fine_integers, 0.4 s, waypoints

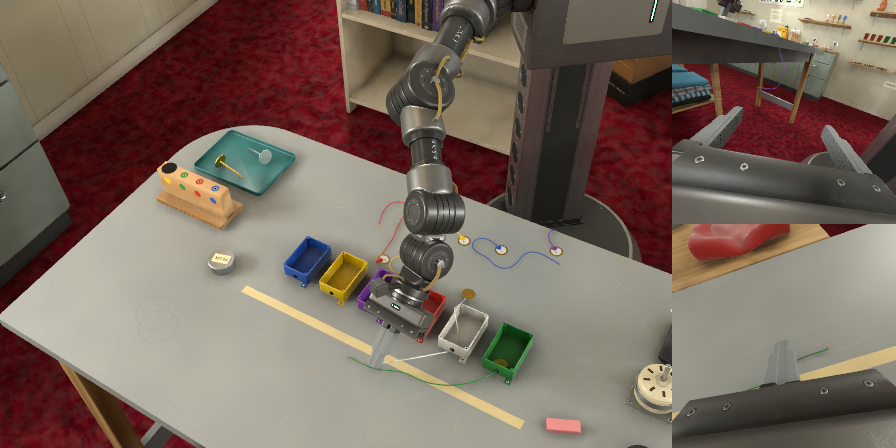R 770 -586 896, 55 -51 -66, -68 -73 0, 0. L 474 138 745, -14 -98 -13, -99 14 -3, 110. Camera 1514 -609 2062, -68 -2 -73, 7 99 -8
77023,-58614,89552,24356,-9613,10973,0,47358,13784,74451,11755,-13903,10712,11000

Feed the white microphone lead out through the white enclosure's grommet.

73037,-66719,90215,22578,-11430,10728,0,47366,13767,74446,11754,-13904,10712,11000
